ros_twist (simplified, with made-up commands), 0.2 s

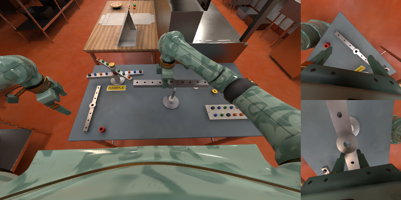R 460 -84 191, 0 0 -100, -100 1 0, 36. L 354 394 187, 0 -1 -100, 87 50 0, 110. Base. Camera 102 -2 617, 51 -1 -86, -3 -100 0

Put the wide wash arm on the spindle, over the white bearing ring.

right_twist: {linear: {x: 0.065, y: -0.027, z: -0.028}, angular: {x: 0.00, y: 0.00, z: 0.00}}
right_gripper: {position: 0.026}
left_twist: {linear: {x: 0.000, y: 0.000, z: 0.000}, angular: {x: 0.00, y: 0.00, z: 0.00}}
left_gripper: {position: 0.110}
cmd_vel: {linear: {x: 0.000, y: 0.000}, angular: {z: 0.00}}
